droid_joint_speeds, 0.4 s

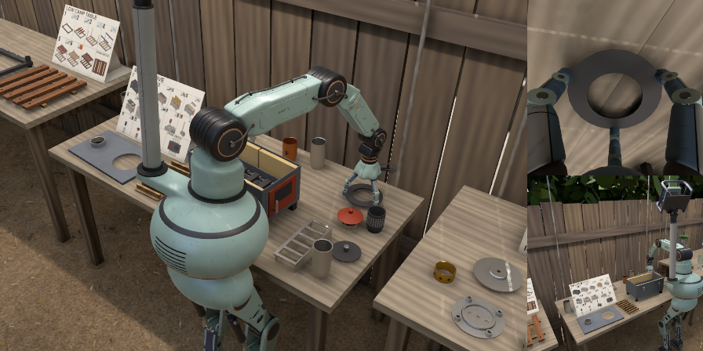R joints 16 75 63 2 37 163, 577 -173 682, 0 -1 -100, -100 -1 0, 126, tips 0 -72 148, 60 34 149, -63 35 148. Torso joints 310. Base. Camera -918 -843 1902, 65 49 -58, 61 -79 0

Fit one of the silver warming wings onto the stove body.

[0.00, 0.04, -0.05, 0.00, 0.01, 0.00, 0.21, 0.000, 0.000, 0.000, 0.000, 0.000, 0.000, 0.000, 0.000, 0.000, 0.000, 0.000, 0.000, 0.000]
